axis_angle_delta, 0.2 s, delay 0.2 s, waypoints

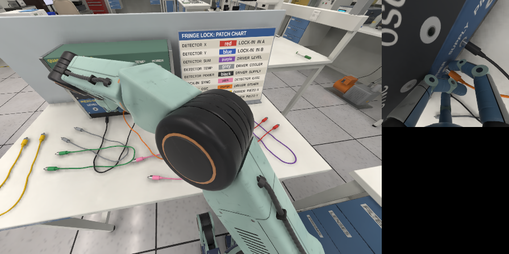R 568 421 925, 57 -1 -82, -82 1 -57, 27, tips 0 30 112, 16 6 145, -15 10 144. Base. Head -9 49. Camera 97 198 1276, 65 -10 -75, -15 -99 0

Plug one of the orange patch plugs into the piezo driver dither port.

position: -2.8 0.0 -0.4; rotation: -0.19 0.95 0.24 0.6; gripper: 2.7; thumb: 0.0 -0.1 -0.3; index: -0.1 0.2 0.1; middle: 0.0 -0.1 0.2
base: 0.0 0.0 0.0
head: -0.2 0.0
